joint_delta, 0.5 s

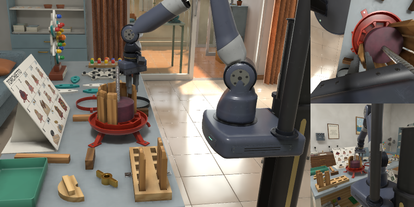R joints 21 28 96 0 56 33, 439 -142 171, -1 0 -100, 81 59 0, 20. Torso joints 517. Base. Camera 516 1128 587, -12 -93 -35, -99 12 2

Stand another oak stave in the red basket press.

R501488493501520499516 B500500500
